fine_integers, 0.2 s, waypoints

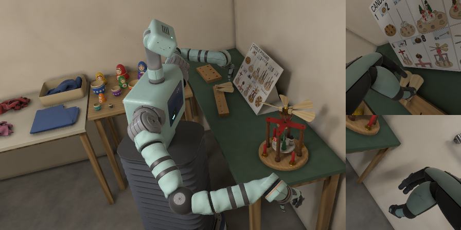R 574 -272 942, -1 0 -100, 72 70 0, 35, tips 12 15 104, 18 63 106, 4 63 105. L 207 604 963, -5 1 -100, -16 -99 0, 14, tips 13 -21 105, 13 -58 105, 6 -36 62. Base. Camera 548 -1029 1897, -35 74 -57, 93 32 -16
57407,-27200,94229,-12226,-28883,19,3550,1247,1496,10431,1826,6309,10565,377,6302,10506,20719,60432,96346,-31218,2482,805,1401,1282,-2051,10472,1279,-5822,10529,569,-3603,6194,0,0,0

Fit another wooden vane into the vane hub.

57396,-27220,94236,-12230,-28890,4,3511,1251,1506,10432,1822,6314,10563,380,6308,10502,17117,62196,93929,-31381,-1272,1154,1404,1255,-2042,10472,1235,-5737,10524,566,-3614,6189,0,0,1
